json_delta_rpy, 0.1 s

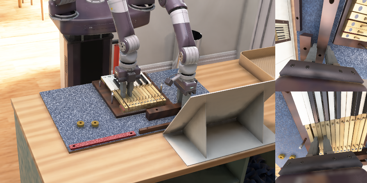R 466 -54 923, 0 0 -100, 0 100 0, 18. L 592 140 907, -1 0 -100, -100 1 1, 30. Base. Camera 1899 -732 1919, -76 39 -53, 42 91 6

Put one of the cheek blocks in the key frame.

{"right": {"position": {"x": 0.1, "y": -0.6, "z": 9.1}}, "left": {"grip": 0.00}}
